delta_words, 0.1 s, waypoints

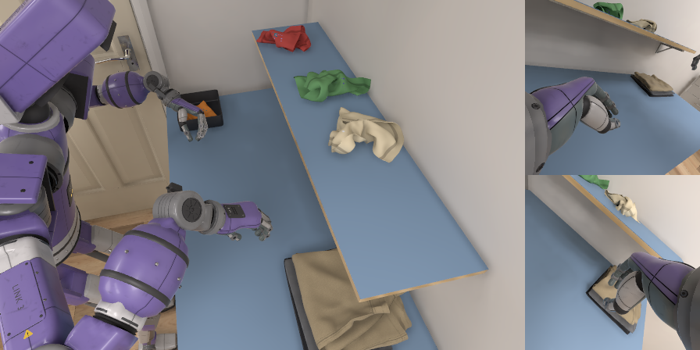R -56 672 400, 8 100 4, 91 -8 42, 27, tips 15 27 123, 21 68 124, 4 70 124, -13 73 122. L -248 769 823, 10 65 -76, -99 0 -12, 8, tips 15 -35 125, 21 -58 126, 4 -58 125, -12 -59 121. Base. Camera 1700, -2 76 65, 100 3 0

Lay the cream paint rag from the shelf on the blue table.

R right 13 up 21 away 7 tipaway 0 close 1t500495501i500504501m500502501r500500500 L right 1 up 1 open 1t500500500i500500500m500500500 B500500500
